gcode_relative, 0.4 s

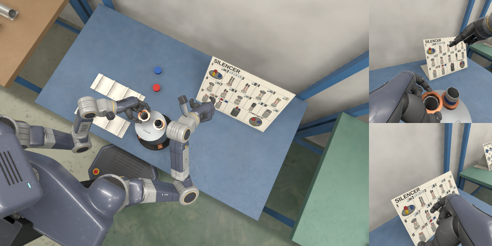R 550 -323 337, 53 37 -76, 57 -82 0, 44, tips 15 7 125, 15 87 126, 6 44 74, -10 40 66, -21 39 60. L 383 -126 276, -11 -64 -76, -99 17 0, 28, tips 16 -18 124, 16 -77 125, 6 -45 63, -10 -43 56, -22 -42 51. Base. Camera 275 -377 1260, 16 8 -98, 46 -89 1

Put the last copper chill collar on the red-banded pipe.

T1 G91 G1 X0.0 Y0.0 Z0.0 A0.0 B0.0 C0.0 S43.1
T2 G91 G1 X0.3 Y-0.4 Z-32.4 A-0.2 B-0.1 C0.0 S12.6
T2 M100 (thumb) 0.9 -0.6 0.1
